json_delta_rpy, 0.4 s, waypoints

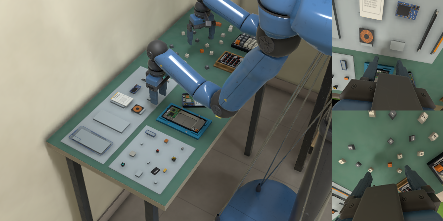R 590 -235 967, 0 0 -100, -50 -87 0, 94. L 527 154 944, -1 0 -100, 8 -100 0, 51. Base. Camera -253 1144 2128, 42 -57 -71, -80 -60 0

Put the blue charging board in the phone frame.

{"right": {"position": {"x": -0.4, "y": -0.1, "z": -0.1}}, "left": {"position": {"x": 120.6, "y": -9.1, "z": -4.3}, "rotation": {"roll": -0.1, "pitch": -0.7, "yaw": -0.5}, "grip": 0.67}, "base": {"forward": -0.1, "left": 0.0, "turn_left": 0.0}}
